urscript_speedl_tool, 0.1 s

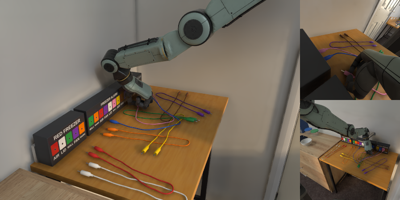R -51 492 1013, -14 95 27, 99 13 4, 0, tips 23 42 128, 25 67 130, 8 53 81, -13 49 72. Camera 494, 0 41 91, 100 0 0

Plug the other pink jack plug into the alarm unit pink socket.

speedl(in_tool([0.004, -0.014, -0.049, 0.16, -0.04, -0.23]), a=5)
rq_move(255)
set_thumb([0.000, 0.000, 0.000])
set_index([0.000, 0.000, 0.000])
set_middle([0.000, 0.000, -0.011])
set_ring([0.000, 0.002, -0.009])
